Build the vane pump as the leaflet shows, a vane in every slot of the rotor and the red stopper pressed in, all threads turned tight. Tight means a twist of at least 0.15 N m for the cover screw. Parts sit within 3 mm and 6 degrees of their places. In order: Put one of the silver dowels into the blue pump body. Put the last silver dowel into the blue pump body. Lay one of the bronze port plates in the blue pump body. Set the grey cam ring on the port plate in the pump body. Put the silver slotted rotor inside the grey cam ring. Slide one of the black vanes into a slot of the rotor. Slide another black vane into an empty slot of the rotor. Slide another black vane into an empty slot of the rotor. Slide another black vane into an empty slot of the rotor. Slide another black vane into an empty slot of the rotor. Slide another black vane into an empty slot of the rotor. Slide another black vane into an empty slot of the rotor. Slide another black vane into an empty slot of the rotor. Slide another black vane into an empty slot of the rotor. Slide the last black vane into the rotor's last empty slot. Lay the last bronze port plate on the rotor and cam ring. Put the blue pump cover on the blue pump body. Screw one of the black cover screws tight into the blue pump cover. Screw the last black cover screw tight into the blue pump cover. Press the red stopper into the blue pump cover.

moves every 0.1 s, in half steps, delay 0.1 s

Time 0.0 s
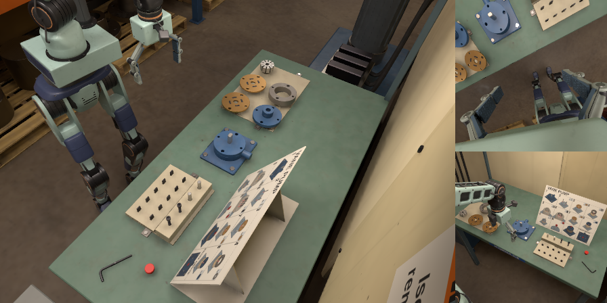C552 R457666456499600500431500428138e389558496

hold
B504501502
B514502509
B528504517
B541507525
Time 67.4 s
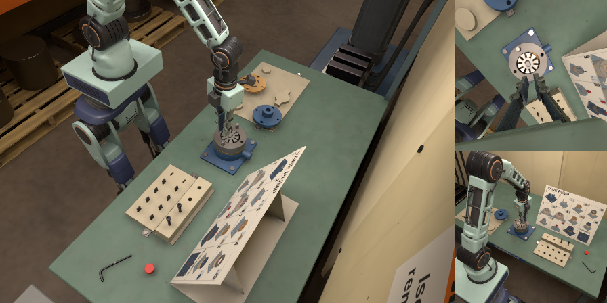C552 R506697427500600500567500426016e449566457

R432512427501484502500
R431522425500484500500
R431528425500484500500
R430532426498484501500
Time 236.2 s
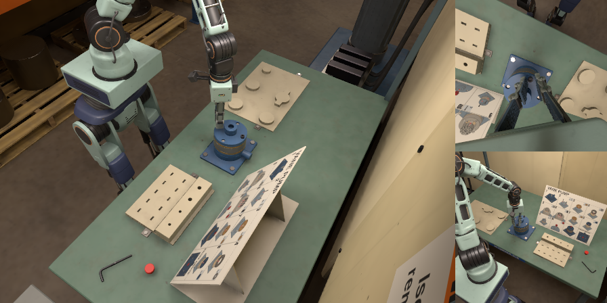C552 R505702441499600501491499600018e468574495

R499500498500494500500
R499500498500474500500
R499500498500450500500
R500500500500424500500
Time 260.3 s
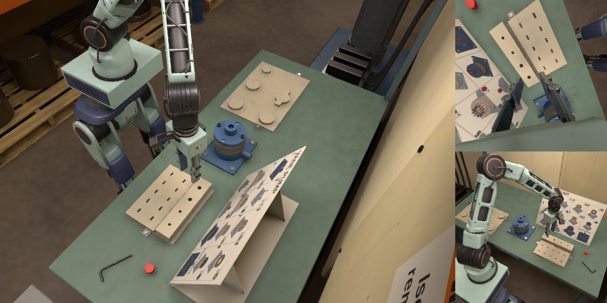C552 R482701383499600501429499570044e469579452

R461520395498464501500e498540422
R461518395498464501500e494542421
R461518397497466499500e485544420
R459520396497466499500
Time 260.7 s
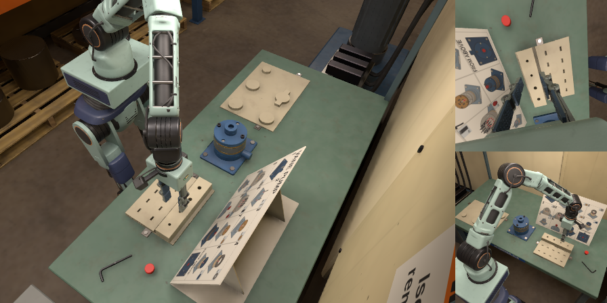C552 R474705363499600501414498552044e468586439

R460522398497464499500
R460522400497466499500
R462526403497468499500
R466534410499470498500
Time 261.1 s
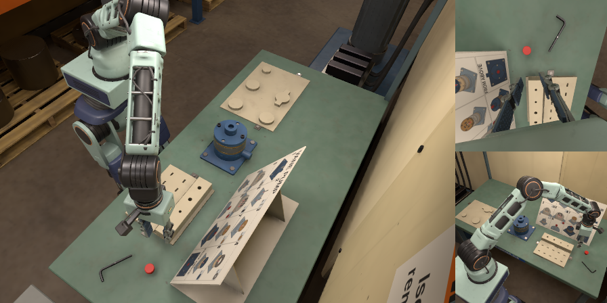C552 R464710339499600501403499525044e460601417

R474540431499476498500
R483542455497484499500
R494536479
R500524494
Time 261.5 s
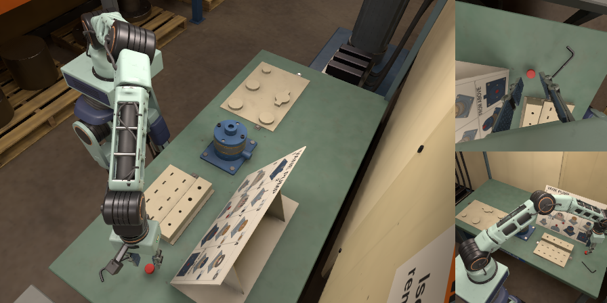C552 R460719328500600501401500512044e455613407

R502512499
hold
hold
hold
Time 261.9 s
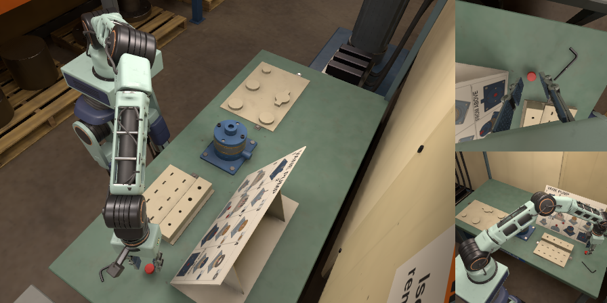C552 R460721328500600500401500512044e455613407

hold
R501510502
R499520503
R499528503
R498528501
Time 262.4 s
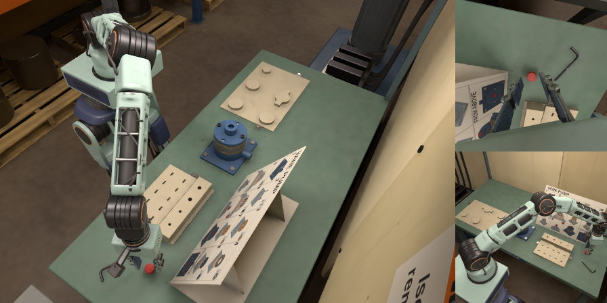C552 R460723328500600500401500512044e456614407

R500520500
hold
hold
R500498500500500500469
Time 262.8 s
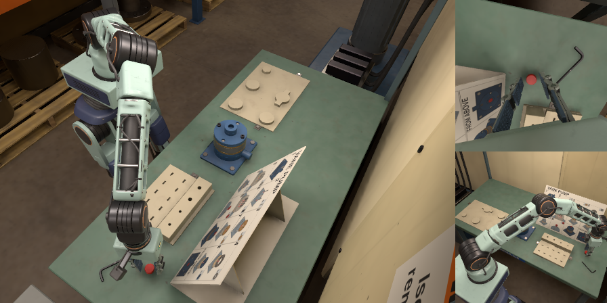C552 R460727328500600500401500512044e456616406

hold
R500500500
hold
hold
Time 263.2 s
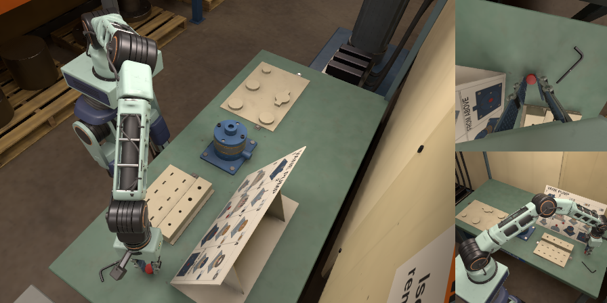C552 R460727328500600500401500512025e456616406

hold
hold
hold
R501488502
R503472507
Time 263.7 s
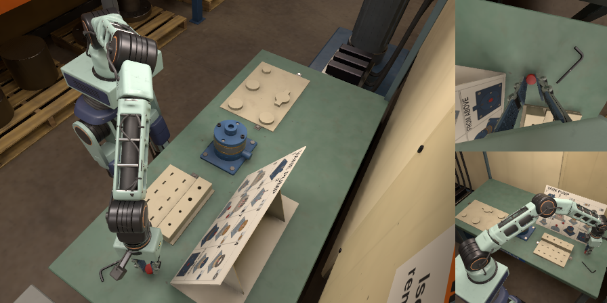C552 R460727328500600500401500512024e456616406

R514452525
R525440548
R537442570e531430561
R542452585
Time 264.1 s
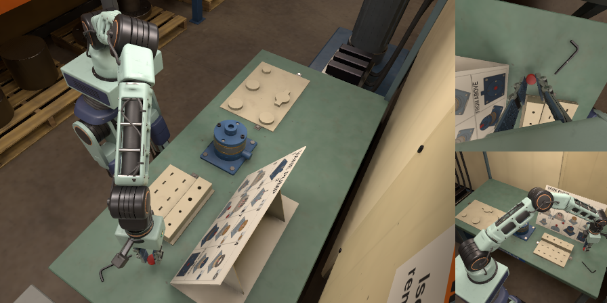C552 R464716336500600499401501512024e460602416

R546462588
R547466591
R547468591
R548470593
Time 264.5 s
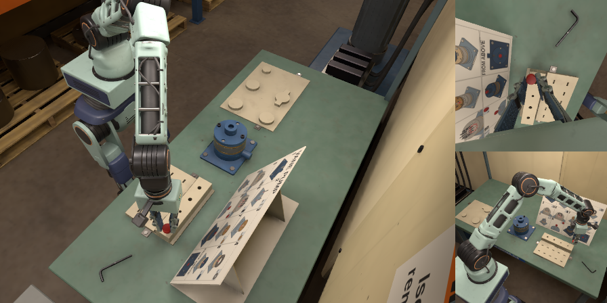C552 R474708355500600499401500512024e464589431

R545470592
R546470594
R546470594
R547472591
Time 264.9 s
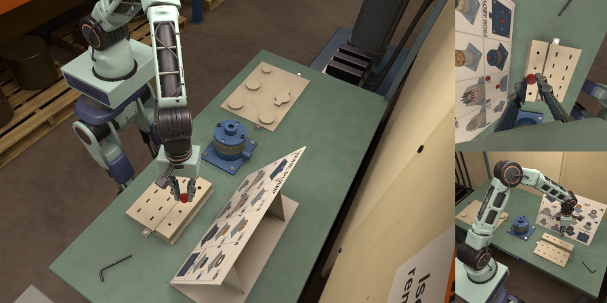C552 R484701375500600499401500512024e465579447

R547470591
R546470589e497474567
R547470591
R547472591
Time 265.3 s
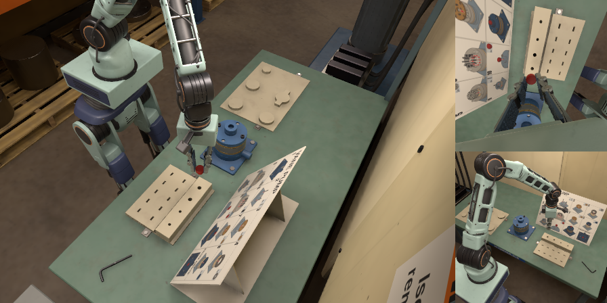C552 R494694395500600499401500512024e463572462

R547470591
R545470592
R546474594
R547478591
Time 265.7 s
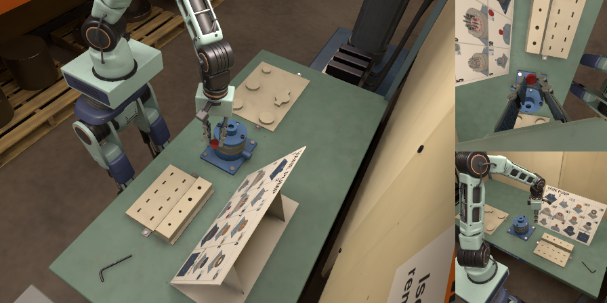C552 R504688415500600499401500512024e459567474

R544484584
R539494575
R527510554
R516524532
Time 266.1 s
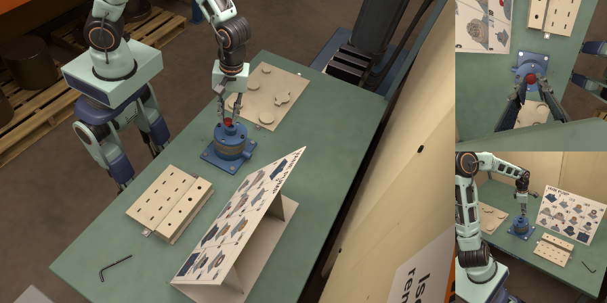C552 R512685431499600499401499512024e457566479

R507526514
R501522504
R499512498
hold
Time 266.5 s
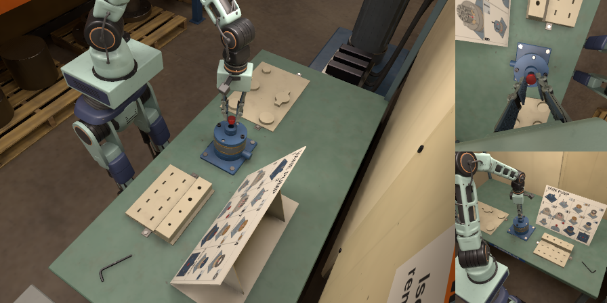C552 R514690435499600500401499512024e460568480

R500500500
hold
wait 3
R500502500
R499506498
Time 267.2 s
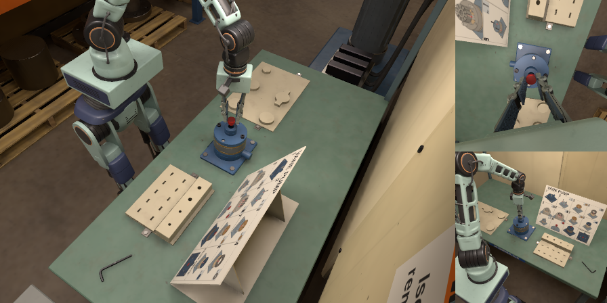C552 R514691435499600500401499512024e460568480

R499514498
R500518500
R500518500
R500514500
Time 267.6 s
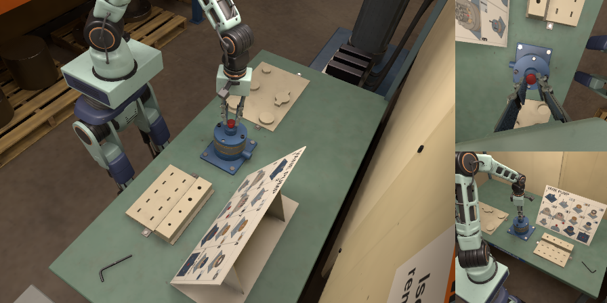C552 R514694435499600500401499512024e462569480

hold
hold
hold
R500506500
R500512500
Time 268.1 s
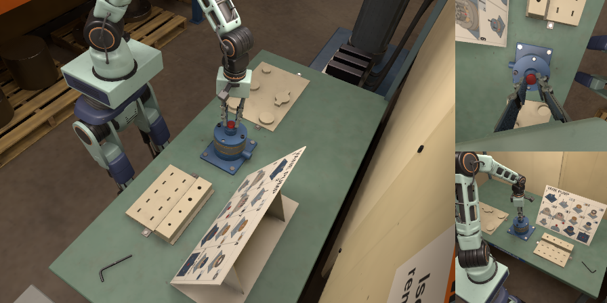C552 R514695435500600500401500512024e463569480

R500514500
R500520500
R500524500
R500528500
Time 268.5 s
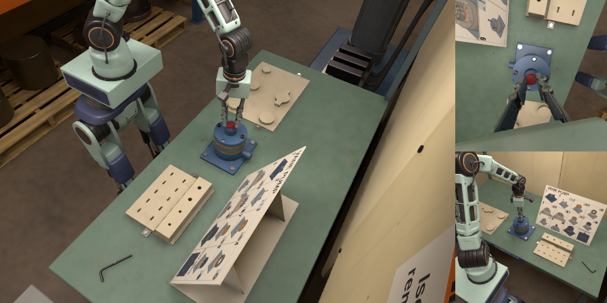C552 R514695435500600500401500512024e463569479

hold
hold
R500518500
R500510500
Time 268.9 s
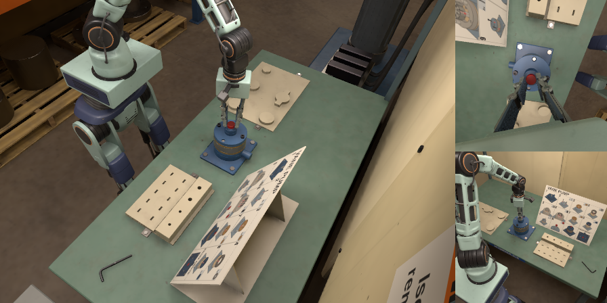C552 R514696435500600500401500512024e464570479

R500502500
R500496500
R500494500
hold
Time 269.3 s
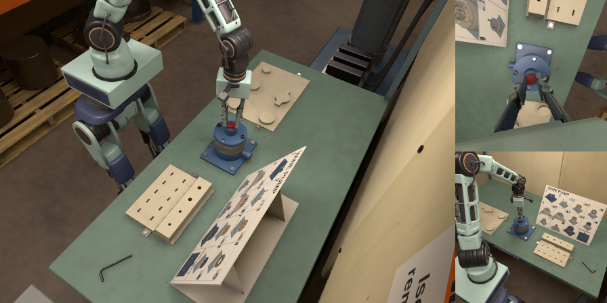C552 R514696435500600500401500512024e463569480

hold
R500494500501500502513
hold
R500496500500500500500
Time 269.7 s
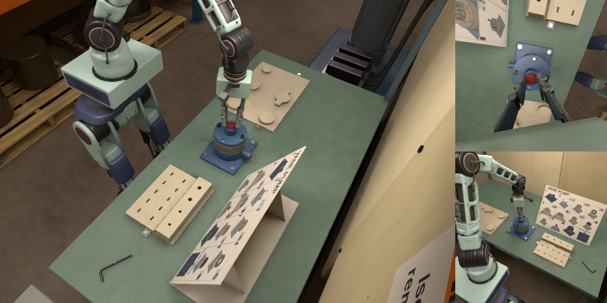C552 R514695435499600500401499512037e463569480

hold
hold
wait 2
R500490500
R500474500500500500532
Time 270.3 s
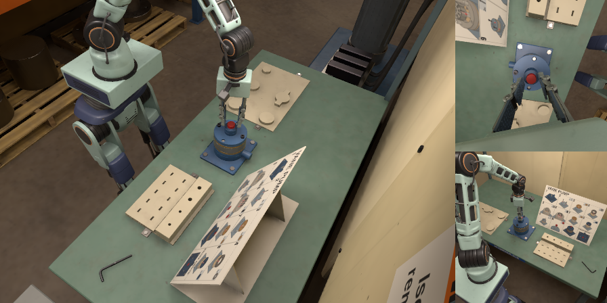C552 R514694435499600500401499512038e462569480

R498452501
R500434500
R500424500
R500426500
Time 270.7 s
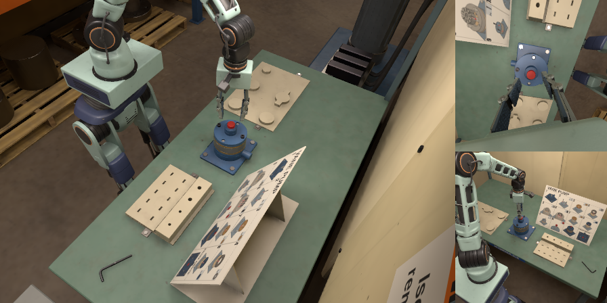C552 R514683435500600500401500512067e455565481

R500434500
R500446500
R500464500
R500478500
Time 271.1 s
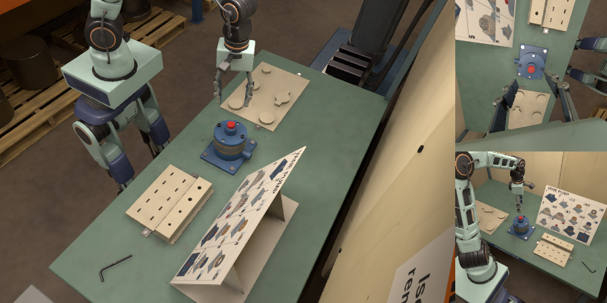C552 R514670435500600500401500512070e449562481

hold
R500498500
hold
hold
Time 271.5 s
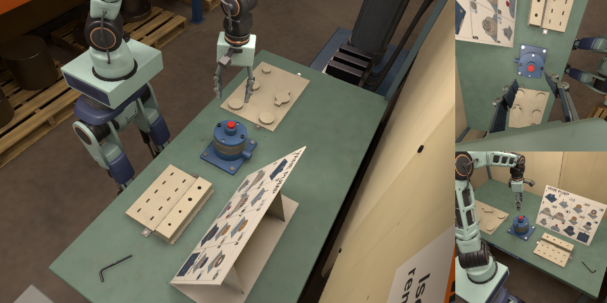C552 R514667435500600500401500512070e448562481

hold
hold
hold
hold
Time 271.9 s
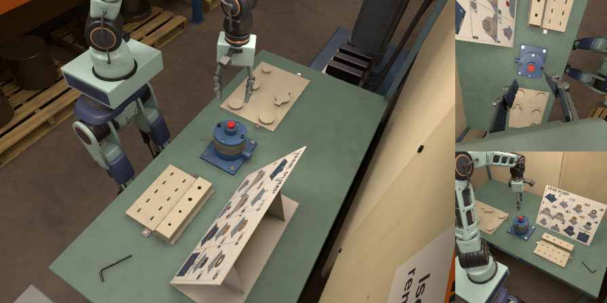C552 R514667435499600500401499512070e448562481

hold
hold
hold
hold
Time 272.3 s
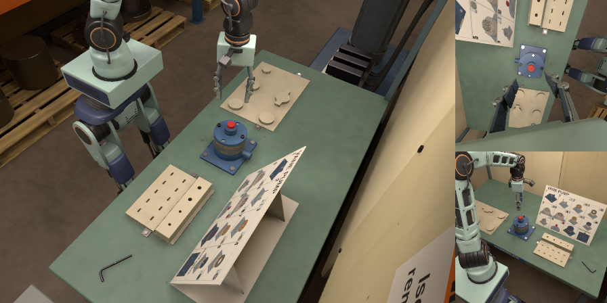C552 R514667435499600500401499512070e448562481

done
